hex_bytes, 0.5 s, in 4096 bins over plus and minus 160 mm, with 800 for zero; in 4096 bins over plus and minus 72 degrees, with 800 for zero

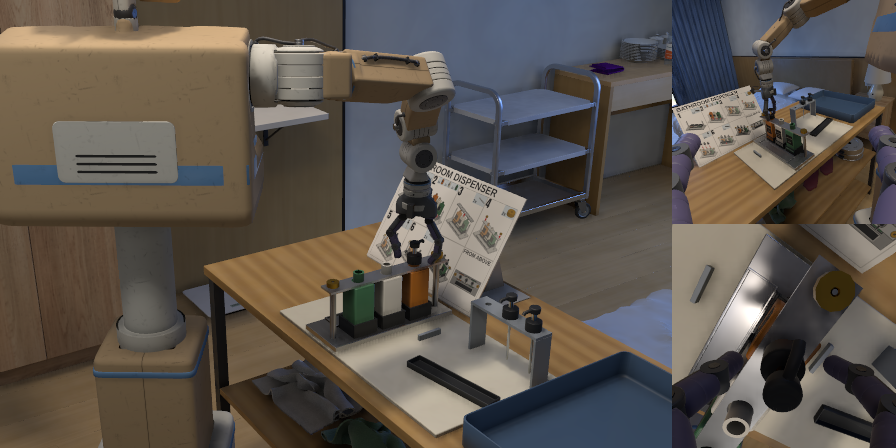R 175 797 1789, 0 100 0, 90 0 -44, 62, tips 0 -40 146, 0 39 147. L -489 524 1802, 99 7 -15, -16 7 -99, 126, tips 0 75 146, 0 -74 147. Base. Camera 1784, 0 37 93, 100 0 0

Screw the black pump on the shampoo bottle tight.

80380280780080080098180084B8008007BC800800800800800800800000800800800800800800800800800
